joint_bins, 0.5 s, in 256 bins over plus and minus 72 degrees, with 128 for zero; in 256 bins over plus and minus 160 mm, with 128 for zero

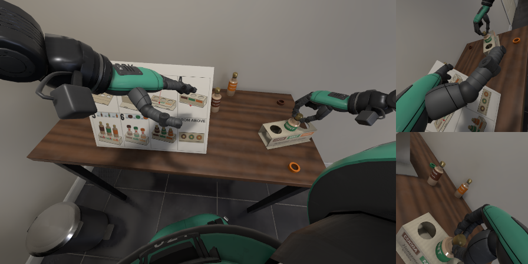R joints -46 46 61 118 92 -59 -32, 347 -489 122, 20 7 -98, 94 26 21, 15, tips 15 30 124, 24 60 125, 6 60 125, -10 42 56, -22 42 51. L joints 83 47 -66 130 81 -63 15, 368 -14 240, 5 -12 -99, -38 91 -14, 82, tips 116 -44 45, 27 -143 97, 3 -139 116, -7 -127 114, -17 -39 55. Torso joints 262. Base. Camera 120 -24 487, 57 -20 -80, -29 -96 3

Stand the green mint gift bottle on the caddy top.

128 128 127 128 128 128 128 56 126 109 134 130 139 131 128 138 131 128 128 128 128 128 128 128 128 128 128 128 128 128 216 128 128 128 128 128 128 128 128 128 128 128 128 128 128 128 128 128 128 128
